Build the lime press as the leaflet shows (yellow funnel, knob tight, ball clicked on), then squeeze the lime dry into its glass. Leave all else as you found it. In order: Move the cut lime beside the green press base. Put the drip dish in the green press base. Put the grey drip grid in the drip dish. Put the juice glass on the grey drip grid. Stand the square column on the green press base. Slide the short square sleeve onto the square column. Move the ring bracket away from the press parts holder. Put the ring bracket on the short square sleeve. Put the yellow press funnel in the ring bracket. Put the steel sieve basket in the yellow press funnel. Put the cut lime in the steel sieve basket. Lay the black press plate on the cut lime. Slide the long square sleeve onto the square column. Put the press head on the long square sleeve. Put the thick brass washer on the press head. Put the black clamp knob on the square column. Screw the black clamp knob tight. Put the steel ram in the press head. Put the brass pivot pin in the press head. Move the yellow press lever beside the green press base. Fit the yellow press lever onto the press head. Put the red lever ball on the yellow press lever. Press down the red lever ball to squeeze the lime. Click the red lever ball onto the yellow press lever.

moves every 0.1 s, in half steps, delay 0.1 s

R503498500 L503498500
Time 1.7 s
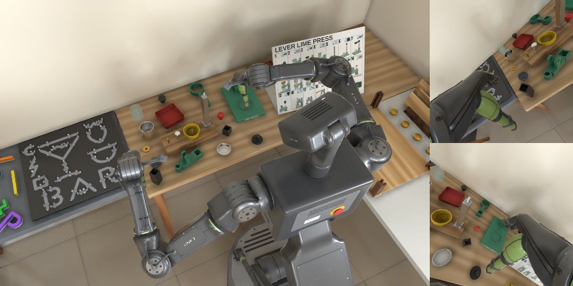C556 R517764487500600499465501594096t515488623i521606624m504606625r487607622l472604602e599733485 L425786418500600499535499406096t515512623i521394624m504394625r487393622l472396602e450783339

R514488508e513482499
R531470519e534464500
R547454531
R557446538
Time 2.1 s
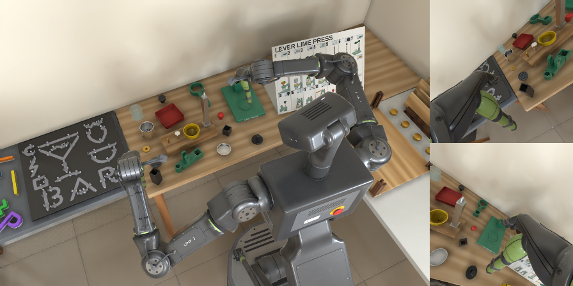C556 R521760490501600499465501594096t515488623i521606624m504606625r487607622l472604602e602729485 L425786418501600499535499406096t515512623i521394624m504394625r487393622l472396602e450783339

R560444543
R560442543
R557444540
R552448537
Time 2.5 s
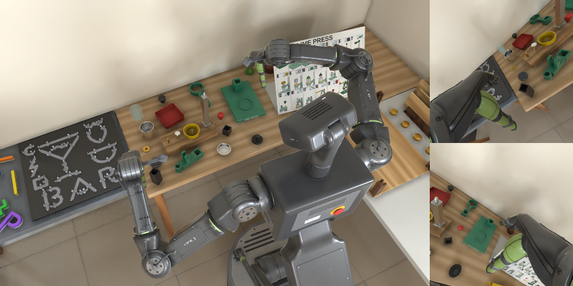C556 R534748500500600499465501594096t515488623i521606624m504606625r487607622l472604602e614725485 L426786418500600499535499406096t515512623i521394624m504394625r487393622l472396602e450783339

R542460527
R531472519
R517482510
R508492503
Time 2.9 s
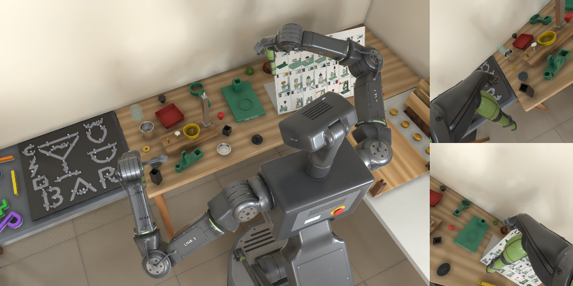C556 R541741506500600499465501594096t515488623i521606624m504606625r487607622l472604602e621722484 L426786418500600499535499406096t515512623i521394624m504394625r487393622l472396602e450783339

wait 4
R504498498
hold
R504498498
hold
hold
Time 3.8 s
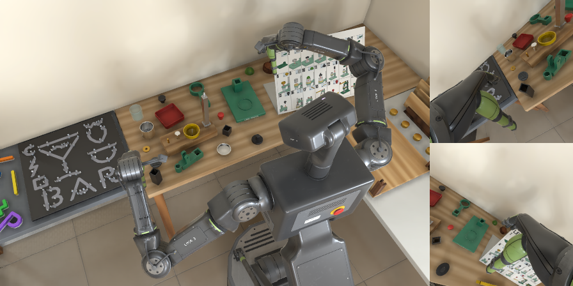C556 R542740506501600499465501594096t515488623i521606624m504606625r487607622l472604602e622722484 L425786418500600499535499406096t515512623i521394624m504394625r487393622l472396602e450783339

B500501500
B503508502
B508519504
R496498499 B514532507
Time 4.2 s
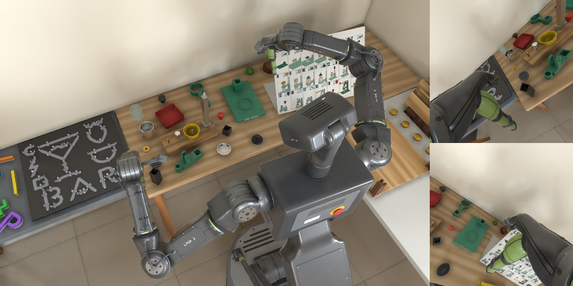C556 R540740506500600499465501594096t515488623i521606624m504606625r487607622l472604602e620722484 L424786417500600499535499406096t515512623i521394624m504394625r487393622l472396602e449783338

B518542509
L490504500 B521550510
B522553511
B521553511
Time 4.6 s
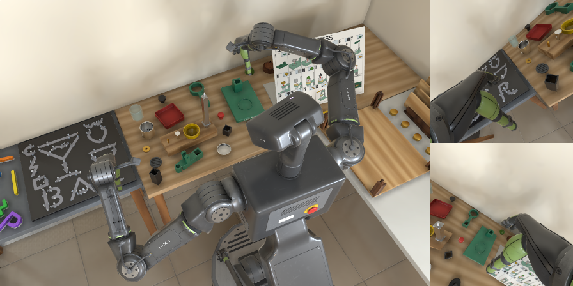C556 R514740506501600499462501593096t515488623i521606624m504606625r487607622l472604602e598721486 L401786414501600499538499408096t515512623i521394624m504394625r487393622l472396602e432783336

B520549510
B517541509
B513532507
B508520504
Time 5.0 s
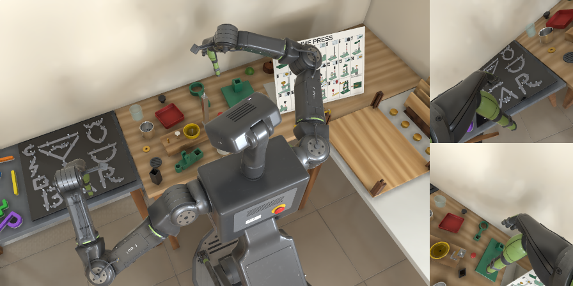C556 R488740504501600499459501591096t515488623i521606624m504606625r487607622l472604602e572721487 L377787410501600499541499409096t515512623i521394624m504394625r487393622l472396602e410783333

B504508501
hold
hold
hold
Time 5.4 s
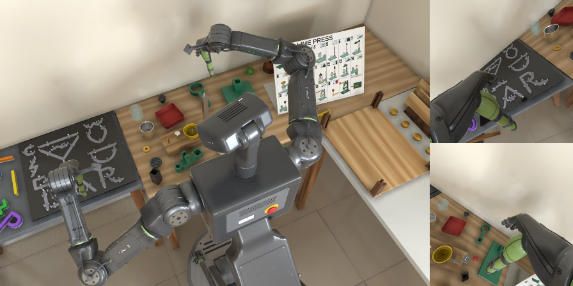C556 R485740505501600499459501591096t515488623i521606624m504606625r487607622l472604602e567722487 L375786409500600499541499409096t515512623i521394624m504394625r487393622l472396602e404783332

hold
hold
hold
hold
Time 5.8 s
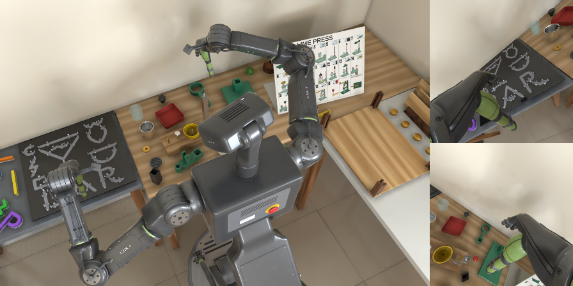C556 R484740504501600499459501591096t515488623i521606624m504606625r487607622l472604602e566721487 L374787409501600499541499409096t515512623i521394624m504394625r487393622l472396602e404783332

hold
E492501
R501498498 L501498498 E470503
E438506
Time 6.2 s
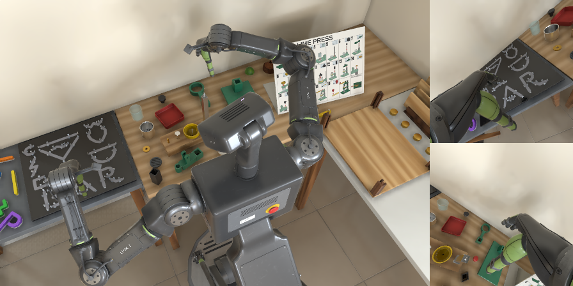C556 R485740504501600499459501591096t515488623i521606624m504606625r487607622l472604602e566722487 L374786409500600499541499409096t515512623i521394624m504394625r487393622l472396602e404783332

E405510
E380512
E369513
E373513
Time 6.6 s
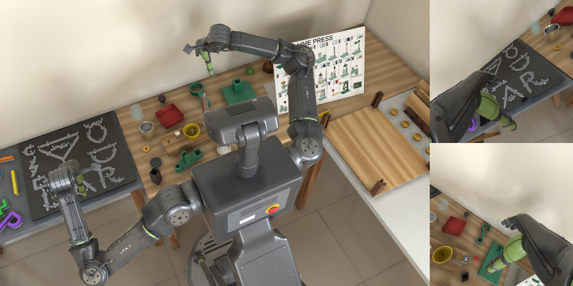C556 R484740504501600499459501591096t515488623i521606624m504606625r487607622l472604602e566721487 L374786409501600499541499409096t515512623i521394624m504394625r487393622l472396602e404783332

E392511
E423508
hold
hold
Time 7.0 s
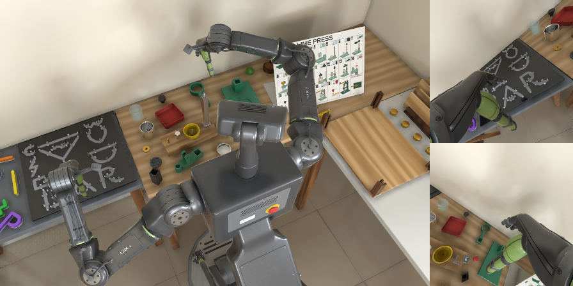C556 R484740504501600499459501591096t515488623i521606624m504606625r487607622l472604602e566721487 L374786409500600499541499409096t515512623i521394624m504394625r487393622l472396602e404783332

hold
hold
hold
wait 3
R501500496498500500500
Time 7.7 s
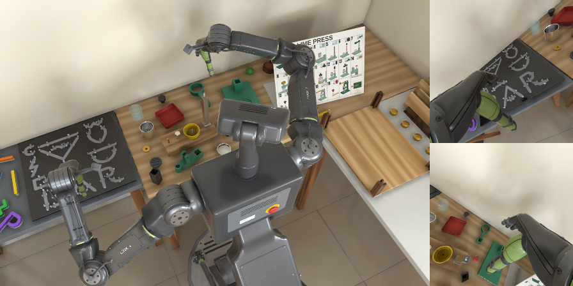C556 R484740504501600499459501591096t515488623i521606624m504606625r487607622l472604602e566721487 L374786409501600499541499409096t515512623i521394624m504394625r487393622l472396602e404783332

R500502492497500503500
R499502486493500504500e502498500
R497504480489500505500e503492497
R494506475485500508500e503492497
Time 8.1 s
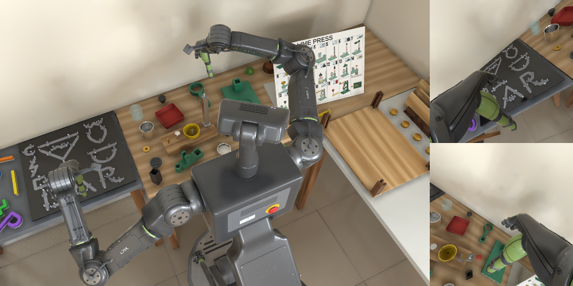C556 R484741502499600495459504591096t515488623i521606624m504606625r487607622l472604602e566722487 L374786409501600499541499409096t515512623i521394624m504394625r487393622l472396602e404783332

R492508467481500508500e504498499
R493508461478500509500e504498499
R493508454474502510500e506496499
R491508447470504511500e508494498
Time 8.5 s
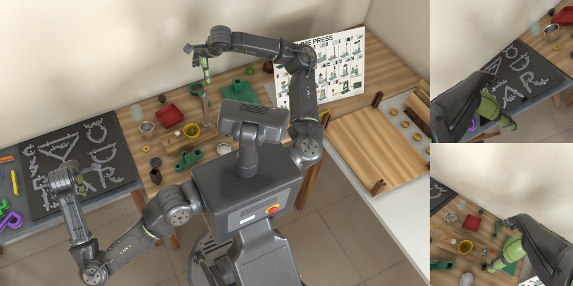C556 R481743494493598480459516590096t515488623i521606624m504606625r487607622l472604602e567721487 L374786409501600499541499409096t515512623i521394624m504394625r487393622l472396602e404783332

R492506440465504510500e508494498
R493504436461506509500e508494498
R494502430457508508500e510494498
R497498425452510507500e509492496
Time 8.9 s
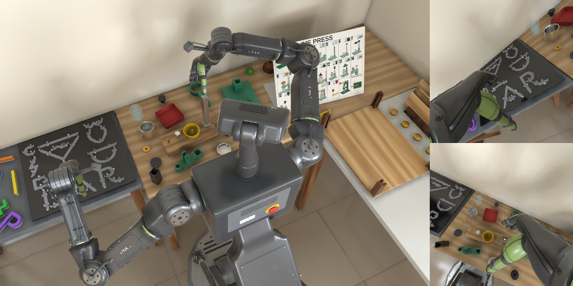C556 R478744479484588455461537584096t515488623i521606624m504606625r487607622l472604602e569719487 L374786409501600499541499409096t515512623i521394624m504394625r487393622l472396602e404783332

R498490422450512506500e509492496
R500484420446516505500e512494497
R502478419441518502500e514494497
R503470419436520497500e513492495
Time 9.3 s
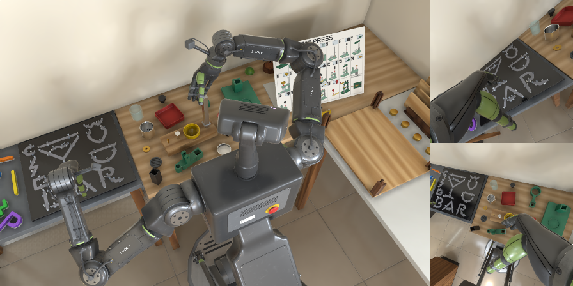C556 R477741461475563426468566568096t515488623i521606624m504606625r487607622l472604602e571718486 L374786409500600499541499409096t515512623i521394624m504394625r487393622l472396602e404783332

R504464421433522493500e513492495
R505456427432526489500e514494497
R507450433428526484500e516494496
R506444439425526479500e515492494
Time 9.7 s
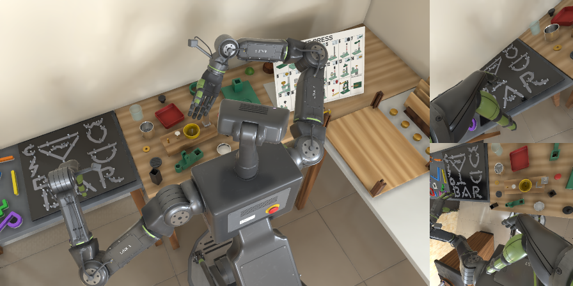C556 R477731443462522410483594530096t515488623i521606624m504606625r487607622l472604602e575716485 L374786409501600499541499409096t515512623i521394624m504394625r487393622l472396602e404783332

R503440450422528473500e515494494
R501436459421528469500e515494494
R499434469420528466500e515494494
R498436482419528460500e517494494
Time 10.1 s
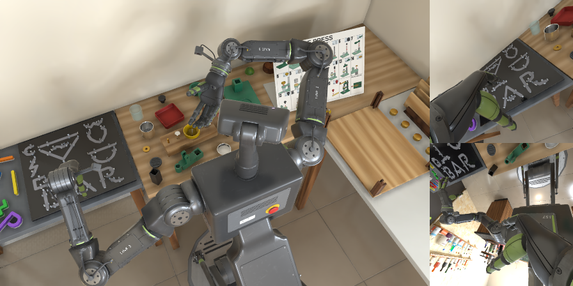C556 R476717433442481421505596473096t515488623i521606624m504606625r487607622l472604602e578714484 L374786409501600499541499409096t515512623i521394624m504394625r487393622l472396602e404783332

R496438493418526458500e517494494
R494444501418522456500e515496494
R493450512415520452500e515496494
R490456519414518450500e515496494
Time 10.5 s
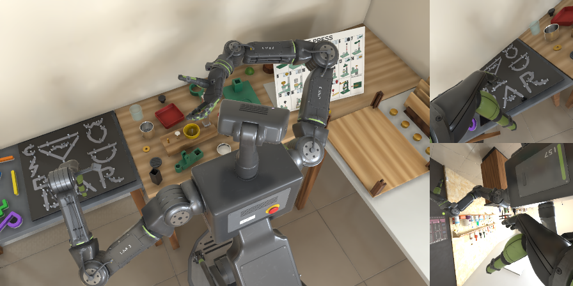C556 R473703433419465453522556420096t515488623i521606624m504606625r487607622l472604602e582713482 L374786409500600499541499409096t515512623i521394624m504394625r487393622l472396602e404783332

R488464526416516450500e515496494
R489474531416514450500e515496494
R490480535416512448500e517496494
R490490535416510450500e515498494
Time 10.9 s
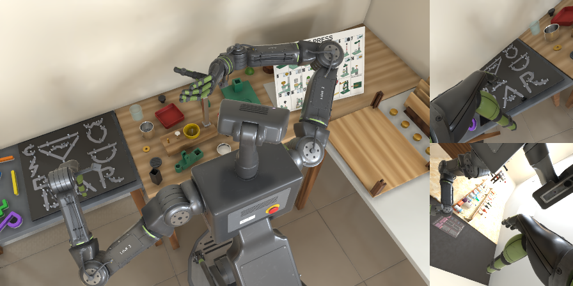C556 R469697441403481483520487403096t515488623i521606624m504606625r487607622l472604602e585711480 L374786409500600499541499409096t515512623i521394624m504394625r487393622l472396602e404783332

R492496535417508452500e515498494
R494504536419506453500e515498494
R496510536420504455500e515498492
R497514531422504459500e513498493
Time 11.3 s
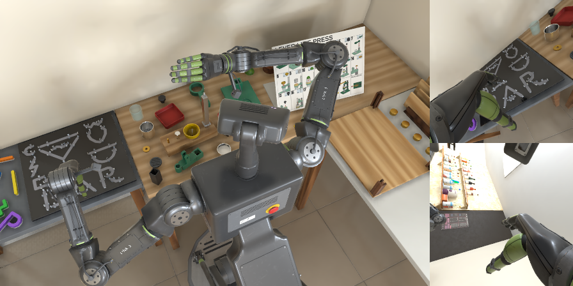C556 R467698449401512491498428430096t515488623i521606624m504606625r487607622l472604602e589711479 L374786409500600499541499409096t515512623i521394624m504394625r487393622l472396602e404783332

R498516527425504460500e513498495
R502518524428502464500e513498495
R503522522433502467500e513500495
R503522520435502468500e511498493
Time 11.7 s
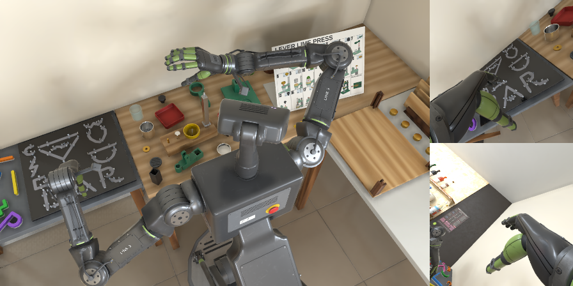C556 R466704454408533480471407480096t515488623i521606624m504606625r487607622l472604602e592710478 L374786409500600499541499409096t515512623i521394624m504394625r487393622l472396602e404783332

R504522516438502472500e511498493
R505522513443500475500e509498496
R507520511447500478500
R508518508454502480500
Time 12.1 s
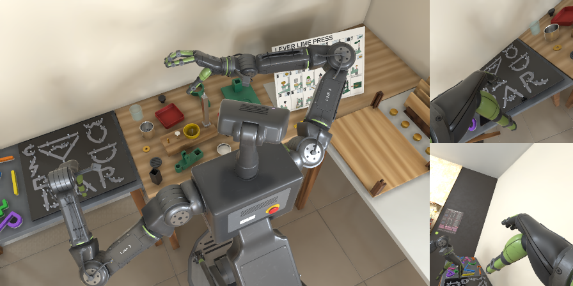C556 R467709457416539463451416522096t515488623i521606624m504606625r487607622l472604602e594710477 L374786409501600499541499409096t515512623i521394624m504394625r487393622l472396602e404783332

R508516506459502481500
R507514504463500484500
R505514503470500487500
R505510503475500489500
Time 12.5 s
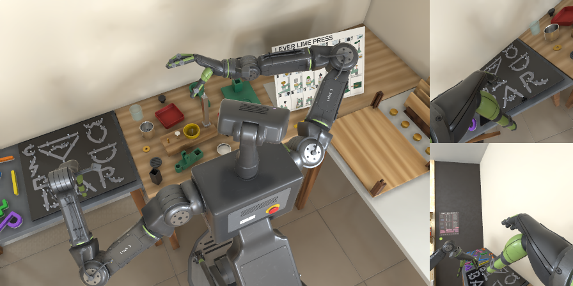C556 R468713458421537452441434546096t515488623i521606624m504606625r487607622l472604602e596710476 L374786409500600499541499409096t515512623i521394624m504394625r487393622l472396602e404783332

R504506501480500492500
R504504501486500495500
R504502501493500497500
hold
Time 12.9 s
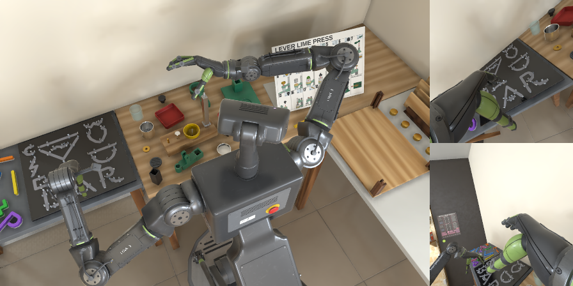C556 R469714458423535447437444555096t515488623i521606624m504606625r487607622l472604602e596710475 L374786409501600499541499409096t515512623i521394624m504394625r487393622l472396602e404783332

hold
R504498501500500500500
hold
Le500508508
Le501522522
L502498500e504534534
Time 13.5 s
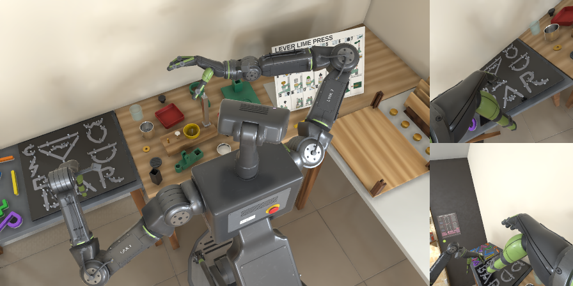C556 R469715458423535447437445555096t515488623i521606624m504606625r487607622l472604602e596710475 L374786409500600499541499409096t515512623i521394624m504394625r487393622l472396602e404784332

Le505536540
Le505536546
Le505534548
hold
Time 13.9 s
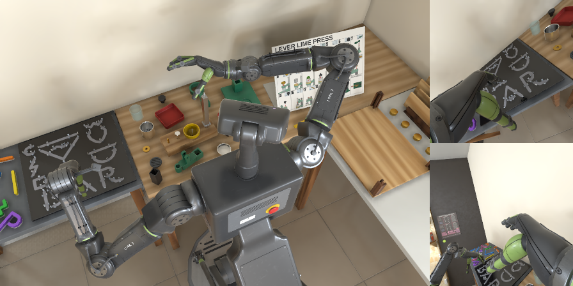C556 R469715458423535447437445555096t515488623i521606624m504606625r487607622l472604602e596710475 L374786409500600499541499409096t515512623i521394624m504394625r487393622l472396602e405792341

R502498500 Le501508512
L502498500
hold
hold
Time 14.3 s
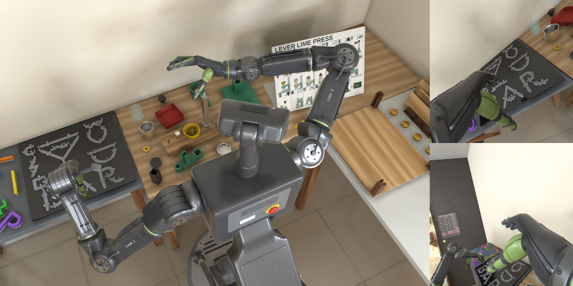C556 R469714458423534447437445555096t515488623i521606624m504606625r487607622l472604602e596710475 L374786409501600499541499409096t515512623i521394624m504394625r487393622l472396602e406795345

hold
Rr500498500
Ri501500500m501500500r500475500l501490505
Ri502500500m502500500r501445484l504460505
Ri502500500r502441459l507438483
Rr502462446l506448457
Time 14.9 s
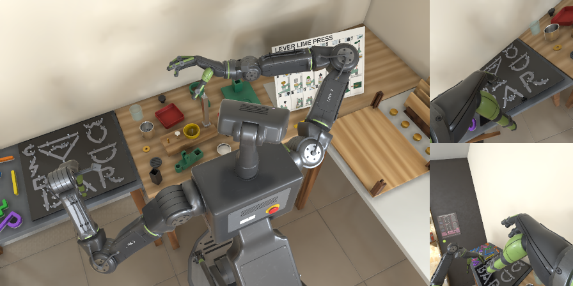C556 R469714458423534447437445555096t515488623i522605624m505606625r488564615l474577610e596710475 L374786409500600499541499409096t515512623i521394624m504394625r487393622l472396602e406794345

Rr502487462l503475456
Rl500497473
Rr500500496l500500493
R505498505500502498500t500506501i501490501m500493500l500501496 L507492503
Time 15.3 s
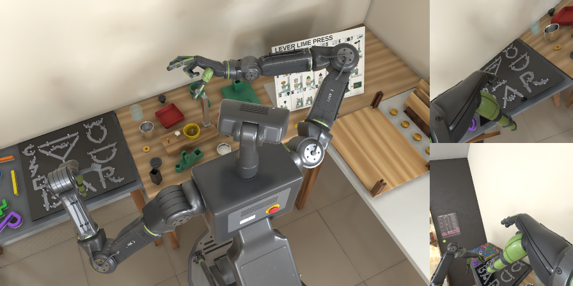C556 R469715458423534447437445555096t515488623i523606624m506606625r490540568l478538562e596710475 L374786409500600499541499409096t515512623i521394624m504394625r487393622l472396602e406794345

R519498526498510492500t500512501i501485501m500488500 L522472515501502498500e483470488
R532500548496518484500t500513501i500486500m500488500 L539450528503506495500e465438475
R541506562495522479500t500513500i500489500m500488500 L552436537503508493500e456410469
R543514570494524477500t500511500i500495500m500489500l501500500 L559428541502508491500e455402482
